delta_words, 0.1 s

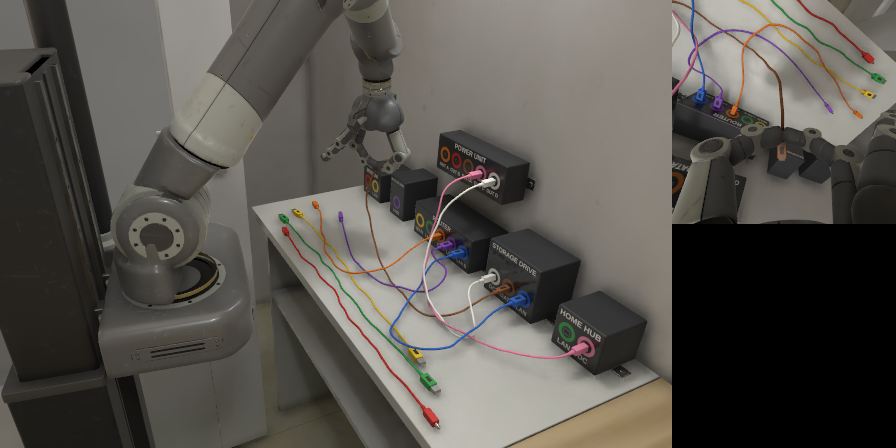R 92 450 1108, 5 99 10, -79 -2 61, 0, tips 0 -13 158, 30 123 159, 0 7 161, -30 126 155. Camera 648, 0 47 88, 100 0 0

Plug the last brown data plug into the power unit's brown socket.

R right 21 up 21 near 29 tipnear 1 cw 11 tipleft 1t500510494i500503498m500484490r500500501
